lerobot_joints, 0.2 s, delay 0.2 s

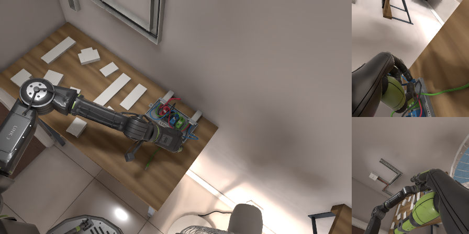R joints -6 69 40 139 -55 41 -109, 307 -169 384, -11 99 -1, 99 11 -1, 96, tips 15 -12 123, 21 106 124, 4 106 125, -13 107 122, -28 104 102. L joints 91 41 -103 93 63 -35 -6, 609 131 66, 47 19 -86, -42 91 -3, 0, tips 17 -37 106, 19 -54 109, 6 -45 62, -11 -43 55, -22 -43 50. Torso joints 400. Base. Camera 321 -88 1043, 33 27 -90, 80 -59 11
{"right_j1.pos": -6.3, "right_j2.pos": 68.6, "right_j3.pos": 39.9, "right_j4.pos": 139.1, "right_j5.pos": -55.2, "right_j6.pos": 41.1, "right_j7.pos": -108.8, "right_grip.pos": 100, "right_thumb_x.pos": 14.9, "right_thumb_y.pos": -12.0, "right_thumb_z.pos": 123.1, "right_index_x.pos": 21.1, "right_index_y.pos": 105.6, "right_index_z.pos": 124.2, "right_middle_x.pos": 3.9, "right_middle_y.pos": 106.3, "right_middle_z.pos": 125.3, "right_ring_x.pos": -12.5, "right_ring_y.pos": 106.7, "right_ring_z.pos": 121.6, "right_little_x.pos": -28.1, "right_little_y.pos": 104.4, "right_little_z.pos": 102.2, "left_j1.pos": 91.3, "left_j2.pos": 40.6, "left_j3.pos": -102.6, "left_j4.pos": 93.4, "left_j5.pos": 63.1, "left_j6.pos": -35.1, "left_j7.pos": -6.5, "left_grip.pos": 0, "left_thumb_x.pos": 17.3, "left_thumb_y.pos": -37.4, "left_thumb_z.pos": 106.3, "left_index_x.pos": 19.1, "left_index_y.pos": -53.6, "left_index_z.pos": 108.7, "left_middle_x.pos": 6.1, "left_middle_y.pos": -45.2, "left_middle_z.pos": 61.9, "left_ring_x.pos": -10.6, "left_ring_y.pos": -43.5, "left_ring_z.pos": 55.1, "left_little_x.pos": -22.3, "left_little_y.pos": -42.6, "left_little_z.pos": 50.5, "t1.pos": 399.9, "forward.pos": 0.0, "left.pos": 0.0, "turn_left.pos": 0.0}

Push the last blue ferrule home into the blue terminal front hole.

{"right_j1.pos": -6.3, "right_j2.pos": 68.6, "right_j3.pos": 39.9, "right_j4.pos": 139.1, "right_j5.pos": -55.2, "right_j6.pos": 41.1, "right_j7.pos": -108.8, "right_grip.pos": 100, "right_thumb_x.pos": 14.9, "right_thumb_y.pos": -12.0, "right_thumb_z.pos": 123.1, "right_index_x.pos": 21.1, "right_index_y.pos": 105.6, "right_index_z.pos": 124.3, "right_middle_x.pos": 3.9, "right_middle_y.pos": 106.3, "right_middle_z.pos": 125.3, "right_ring_x.pos": -12.6, "right_ring_y.pos": 106.7, "right_ring_z.pos": 121.6, "right_little_x.pos": -28.2, "right_little_y.pos": 104.3, "right_little_z.pos": 102.2, "left_j1.pos": 85.3, "left_j2.pos": 44.7, "left_j3.pos": -98.5, "left_j4.pos": 96.6, "left_j5.pos": 32.4, "left_j6.pos": -37.7, "left_j7.pos": 7.4, "left_grip.pos": 0, "left_thumb_x.pos": 19.4, "left_thumb_y.pos": -52.0, "left_thumb_z.pos": 97.9, "left_index_x.pos": 21.9, "left_index_y.pos": -38.8, "left_index_z.pos": 98.5, "left_middle_x.pos": 6.1, "left_middle_y.pos": -45.2, "left_middle_z.pos": 62.0, "left_ring_x.pos": -10.8, "left_ring_y.pos": -43.6, "left_ring_z.pos": 55.0, "left_little_x.pos": -21.8, "left_little_y.pos": -42.6, "left_little_z.pos": 50.5, "t1.pos": 399.9, "forward.pos": -0.1, "left.pos": 0.0, "turn_left.pos": 0.0}
